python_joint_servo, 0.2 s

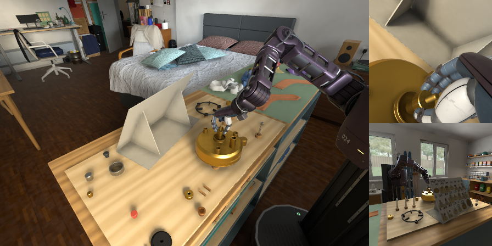R joints 127 27 -130 108 79 -74 115, 529 -131 142, 1 0 -100, 80 -60 0, 20, tips 13 22 104, 20 55 105, 5 55 105, -9 36 47, -18 35 43. Torso joints 623. Base. Camera 675 428 573, -1 -82 -58, -100 2 -1
arm.servo_j([2.208, 0.468, -2.271, 1.886, 1.377, -1.289, 2.005])
arm.gripper.move(0.020)
arm.move_thumb(0.013, 0.022, 0.104)
arm.move_index(0.020, 0.055, 0.105)
arm.move_middle(0.005, 0.055, 0.105)
arm.move_ring(-0.009, 0.036, 0.047)
arm.move_little(-0.018, 0.035, 0.043)
torso.move(0.623)
base.move(0.000, 0.000, 0.000)

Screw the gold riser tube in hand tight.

arm.servo_j([2.208, 0.473, -2.271, 1.888, 1.377, -1.287, 1.998])
arm.gripper.move(0.006)
arm.move_thumb(0.013, 0.027, 0.103)
arm.move_index(0.019, 0.054, 0.105)
arm.move_middle(0.005, 0.054, 0.105)
arm.move_little(-0.018, 0.034, 0.044)
